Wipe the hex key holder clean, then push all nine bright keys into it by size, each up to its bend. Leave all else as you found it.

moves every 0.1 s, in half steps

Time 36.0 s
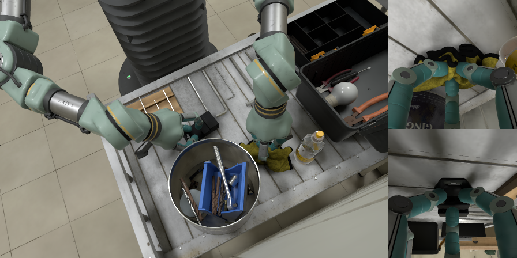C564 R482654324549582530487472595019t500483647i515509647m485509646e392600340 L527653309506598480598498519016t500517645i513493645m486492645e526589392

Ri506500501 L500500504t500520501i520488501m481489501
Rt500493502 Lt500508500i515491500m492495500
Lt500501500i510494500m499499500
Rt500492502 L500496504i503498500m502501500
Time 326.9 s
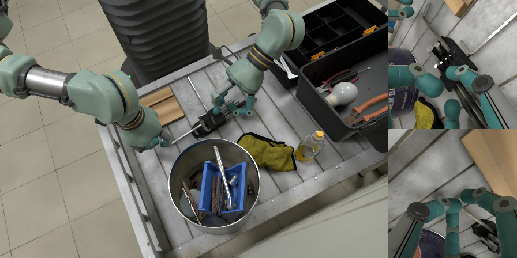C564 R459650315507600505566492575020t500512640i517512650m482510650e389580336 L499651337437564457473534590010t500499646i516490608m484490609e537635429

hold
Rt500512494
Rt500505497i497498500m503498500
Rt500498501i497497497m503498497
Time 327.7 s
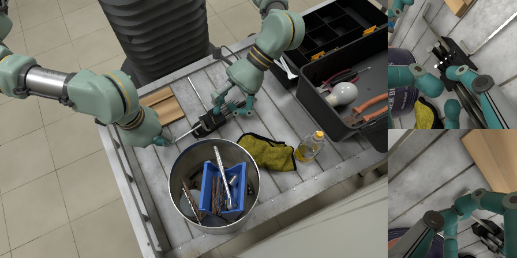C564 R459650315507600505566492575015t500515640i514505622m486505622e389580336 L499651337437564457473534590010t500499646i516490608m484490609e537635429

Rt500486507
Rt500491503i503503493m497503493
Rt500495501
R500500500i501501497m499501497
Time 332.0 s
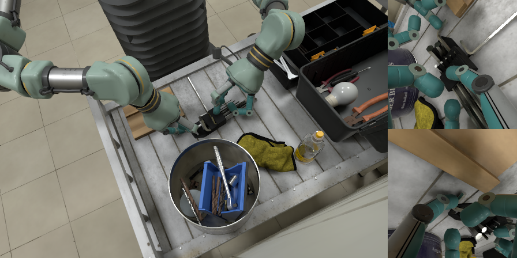C564 R475656327531595500580473554009t500500647i516509608m484509608e387594339 L499651337437564457473534590010t500499646i516490608m484490609e537635429

R520500514
R515500511
R511500507
hold
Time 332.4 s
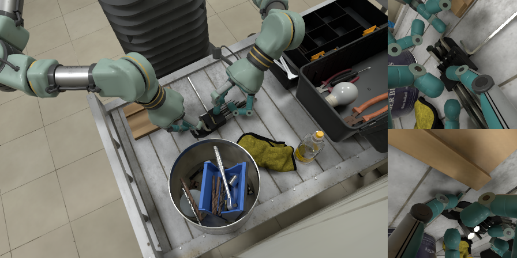C564 R477656329531595500580474554010t500499647i516509608m484509608e389595339 L499651337437564457473534590010t500499646i516490608m484490609e537635429

hold
hold
R504500504t500502499
R509500507
R513500509
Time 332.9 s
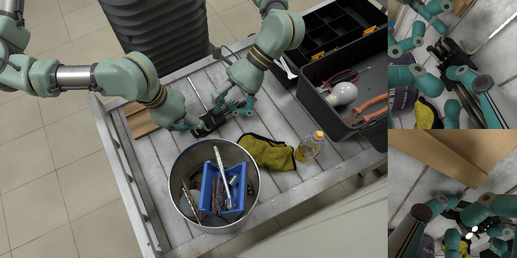C564 R478656329531595500580474554009t500500647i516509608m484509608e390595339 L499651337437564457473534590010t500499646i516490608m484490609e537635429

R515500511
R515498511
R513498511
hold
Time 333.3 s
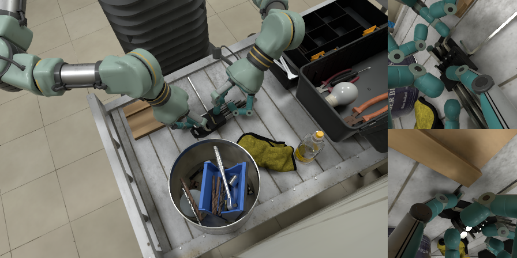C564 R480656331531595500580474554010t500498647i516509608m484509608e392595339 L499651337437564457473534590010t500499646i516490608m484490609e537635429

hold
Rt500504498
hold
Rt500505498
hold
R498500500t500506497
R492500499
R486500503502504500500t500506497
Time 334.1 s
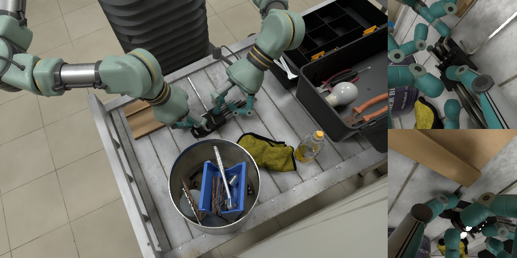C564 R479656331531595500580474554009t500500647i516509608m484509608e392595339 L499651337437564457473534590010t500499646i516490608m484490609e537635429

R485498514502508502500
R485498526502512502500
R485498532502514502500t500500499
R491500531502512502500t500499500
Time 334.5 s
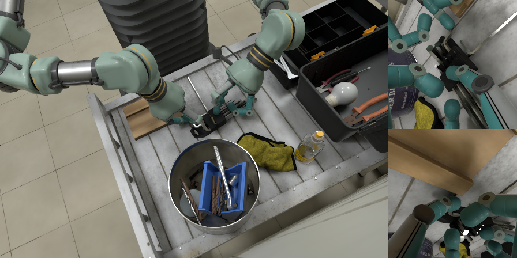C564 R477656334530595500583474549012t500503645i516509608m484509608e389595339 L499651337437564457473534590010t500499646i516490608m484490609e537635429

R501502526502508502500t500499501
R510502517t500498501 Lt500525509
R515502511t500498501
R514500501t500498501
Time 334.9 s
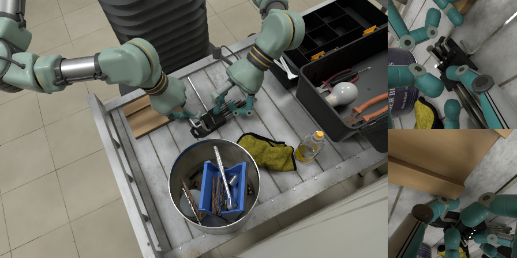C564 R478657337530595499585474545010t500501646i516509608m484509608e390596339 L499651337437564457473534590010t500499646i516490608m484490609e537635429

R511498493
R507494491t500498501
R505490493
R504486498t500498501
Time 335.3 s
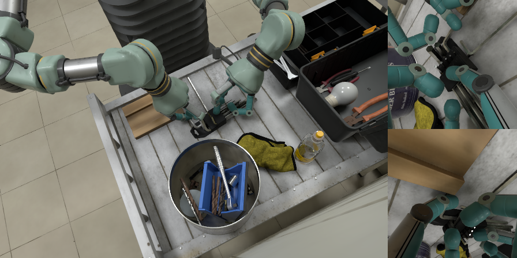C564 R479656336530596500585474545009t500500646i516509608m484509608e392596339 L499651337437564457473534590010t500499646i516490608m484490609e537635429

R504484496
R504484496
R503484494
R503484494
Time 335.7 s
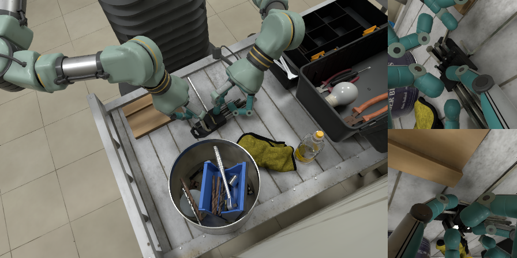C564 R479654336530596500585474545009t500500647i516509608m484509608e392595339 L499651337437564457473534590010t500499646i516490608m484490609e537635429

R505484491
R505484491
R505486489
R505488491t500500501
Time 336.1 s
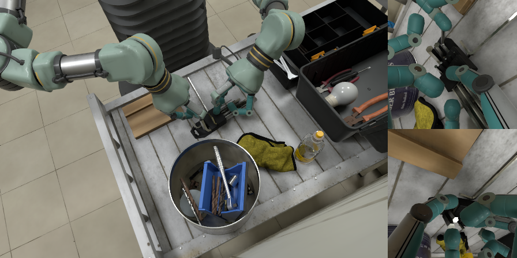C564 R480651335530596500585474545009t500500647i516509608m484509608e393593338 L499651337437564457473534590010t500499646i516490608m484490609e537635429

R505488491
R502488498
R496490502t500498501
R488494499
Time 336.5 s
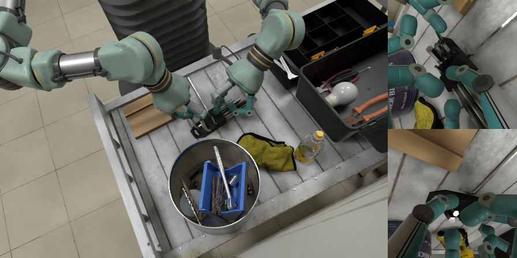C564 R481650334530595499585474545009t500500647i516509608m484509608e393592338 L499651337437564457473534590010t500499646i516490608m484490609e537635429

R483498492
R484504482t500500499
R490510477
R499518474
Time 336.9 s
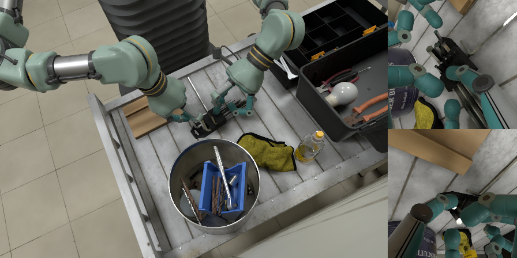C564 R478650332530596499585474545009t500500647i516509608m484509608e391592338 L499651337437564457473534590010t500499646i516490608m484490609e537635429

R508522475
R514524480
R513520485
R509512491
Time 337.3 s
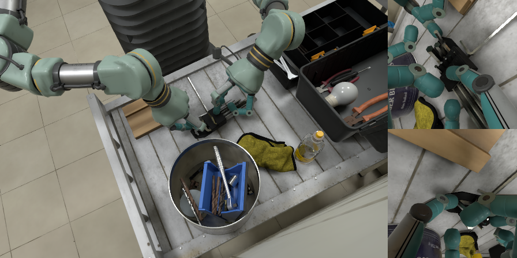C564 R480654328530596500585474545009t500500646i516509608m484509608e393594338 L499651337437564457473534590010t500499646i516490608m484490609e537635429

hold
Lt500525510
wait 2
R504498504
R507498505
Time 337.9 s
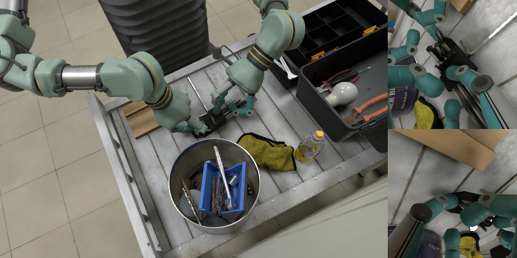C564 R480655327530595499585474545009t500500647i516509608m484509608e394595339 L499651337437564457473534590010t500499646i516490608m484490609e537635429

R511498509
R513498511t500501500
R515498513
R515498511
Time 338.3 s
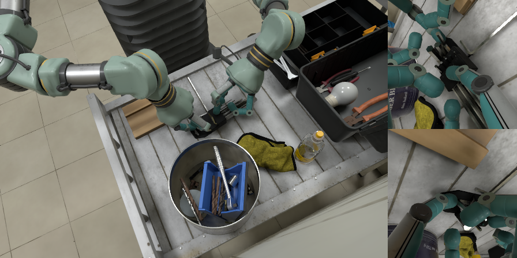C564 R482655329530596499585474545010t500499647i516509608m484509608e396595339 L499651337437564457473534590010t500499646i516490608m484490609e537635429

hold
Rt500502499
hold
Rt500502499
Rt500503499
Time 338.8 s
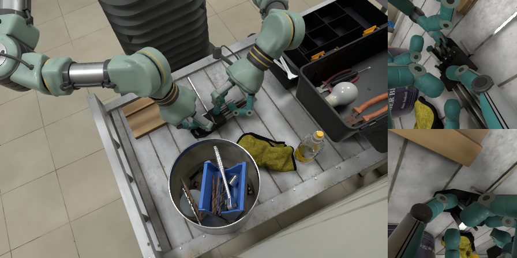C564 R484655329530596499585474545010t500499647i516509608m484509608e397595339 L499651337437564457473534590010t500499646i516490608m484490609e537635429

Lt500526509
R504498504
R507498507
R511498509 Lt500525509
R513498511
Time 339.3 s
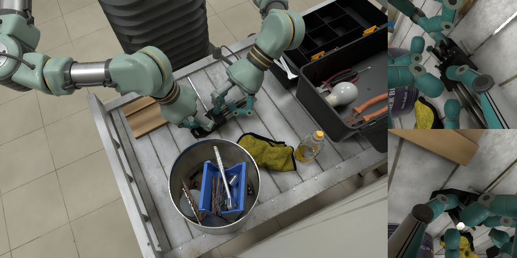C564 R484655330530595499585474545009t500500647i516509608m484509608e397595339 L499651337437564457473534590010t500500646i516490608m484490609e537635429

R515498511t500502498
R513498509
hold
hold
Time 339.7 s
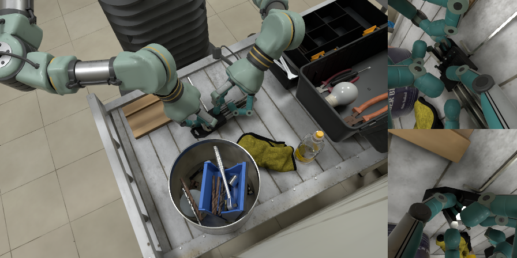C564 R486655331530596499585474545011t500497648i516509608m484509608e399595339 L499651337437565457473534590010t500499646i516490608m484490609e537635429

Rt500506497
Rt500507497
hold
Rt500508496
R500498502
R496494498500498500500t500509496
R489486493500490504500t500509496
R483480488499480508500t500508496
